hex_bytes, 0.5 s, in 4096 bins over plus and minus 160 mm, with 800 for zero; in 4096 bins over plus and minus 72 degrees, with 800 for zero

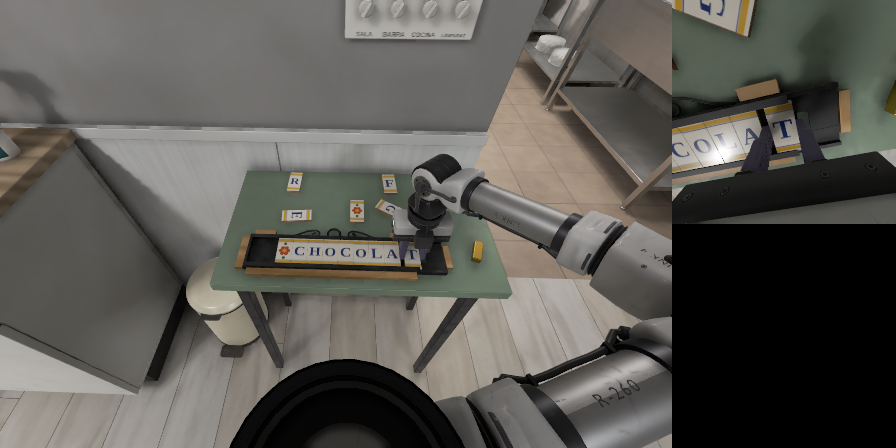R 172 572 394, 1 100 0, 100 -1 -3, 34. Camera 594, 0 77 64, 100 0 0

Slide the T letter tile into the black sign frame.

80D7EB7097FF7FF8108EA
